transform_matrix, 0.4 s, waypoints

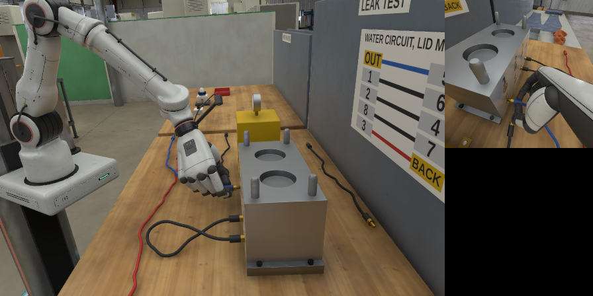R 705 98 37, 37 33 -87, 44 -88 -15, 0, tips 23 50 154, 26 78 157, 9 64 89, -15 61 80, -31 59 72. Base. Camera 1045 -530 464, -45 81 -38, 88 47 -6
matrix: 0.818 0.445 0.365 0.705 0.334 -0.884 0.327 0.098 0.468 -0.145 -0.872 0.037; gripper: 0.000; thumb: 0.023 0.050 0.154; index: 0.026 0.078 0.157; middle: 0.009 0.064 0.089; ring: -0.015 0.061 0.080; little: -0.031 0.059 0.072
base: 0.000 0.000 0.000

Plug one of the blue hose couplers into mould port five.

matrix: 0.836 0.404 0.372 0.716 0.303 -0.904 0.302 0.107 0.458 -0.140 -0.878 0.037; thumb: 0.029 0.081 0.136; index: 0.033 0.048 0.135; little: -0.031 0.060 0.072
